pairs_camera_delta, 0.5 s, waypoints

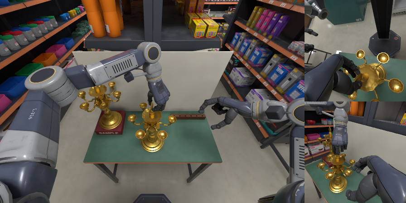R 213 64 463, -53 62 58, -39 -78 48, 56, tips 15 12 124, 24 82 125, 7 83 126, -10 41 66, -21 39 60. L 3 19 561, -23 47 85, -65 -73 23, 14, tips 16 -31 125, 24 -60 126, 6 -61 126, -10 -40 66, -22 -39 60. Base. Head 0 47. Camera 790, 0 -68 -73

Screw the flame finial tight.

R: position x=+0 y=+0 z=+0 grip=+1 index index_x=+0 index_y=+0 index_z=+0 ring ring_x=+0 ring_y=+0 ring_z=-1 little little_x=+0 little_y=+0 little_z=+0 | L: position x=+0 y=-25 z=-21 rotation rx=+0.5 ry=-37.7 rz=-39.2 grip=-2 thumb thumb_x=-1 thumb_y=-1 thumb_z=-1 index index_x=+0 index_y=+1 index_z=+0 middle middle_x=+0 middle_y=+0 middle_z=+0 ring ring_x=+0 ring_y=+0 ring_z=+0 little little_x=+0 little_y=+0 little_z=+0 | base forward=+0 left=+0 turn_left=+0.0
